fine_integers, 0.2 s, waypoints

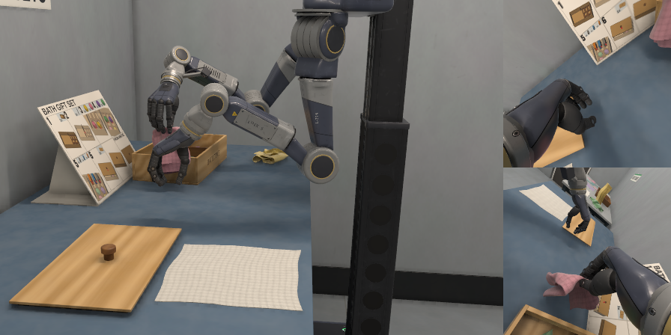R 498 3 187, 1 13 -99, 9 99 13, 0, tips 15 36 125, 22 49 125, 3 52 126, -13 47 121, -27 49 109. L 431 249 108, 0 -5 -100, -100 1 0, 24, tips 15 -27 124, 21 -66 125, 4 -67 125, -12 -66 122, -27 -69 109. Base. Camera 120 1487 475, 8 -96 -26, -100 -9 2
49825,330,18731,1470,31260,2003,0,1465,3634,12510,2162,4872,12517,322,5164,12581,-1286,4745,12116,-2722,4917,10943,43055,24865,10775,21897,-22031,565,2406,1472,-2731,12422,2095,-6614,12543,422,-6660,12507,-1225,-6645,12168,-2748,-6861,10910,0,0,0

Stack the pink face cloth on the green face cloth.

51599,-417,17461,1585,31247,1616,0,1936,7386,10629,1851,2923,11598,471,4081,12028,-1282,4822,12109,-2788,4951,10936,43078,24852,10765,21900,-22035,571,2356,1488,-2760,12419,2093,-6584,12542,425,-6666,12504,-1222,-6651,12165,-2754,-6877,10912,64,-88,-1
